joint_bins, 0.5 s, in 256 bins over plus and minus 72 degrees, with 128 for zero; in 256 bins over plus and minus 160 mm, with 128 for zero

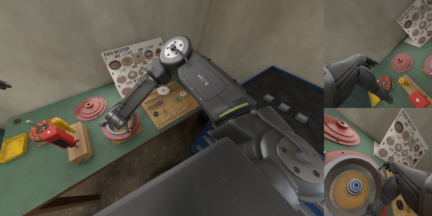R joints 98 8 -125 106 51 -78 130, 487 -7 57, 6 -2 -100, 95 -31 6, 81, tips 13 -31 89, 18 111 88, 3 111 91, -10 111 88, -26 104 71. L joints 147 61 -128 114 91 -67 49, 502 271 351, 0 0 -100, -100 0 0, 81, tips 13 10 103, 18 -89 104, 3 -90 105, -11 -90 102, -24 -88 86. Torso joints 715. Base. Camera 119 -32 569, 53 -28 -80, -46 -89 0

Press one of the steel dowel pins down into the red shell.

126 127 127 127 126 128 129 255 128 128 128 128 126 129 128 128 128 128 128 128 128 128 128 128 128 128 128 128 128 128 255 128 128 128 128 128 128 128 128 128 128 128 128 128 128 128 128 128 128 128
